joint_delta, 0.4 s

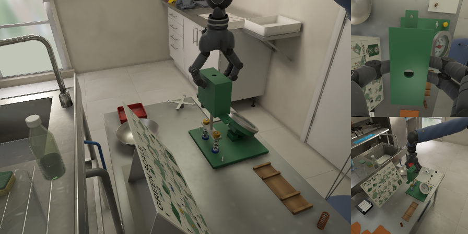R joints 134 33 -128 96 -76 34 -36, 799 -266 278, 0 -1 -100, -100 -1 0, 52, tips 0 -39 166, 15 36 164, -15 36 163. Torso joints 568. Base. Camera 1149 415 650, -25 -79 -55, -95 32 -3

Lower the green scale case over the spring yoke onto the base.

R495503494509515489509485t500515495i500491498m500489496 B500500500
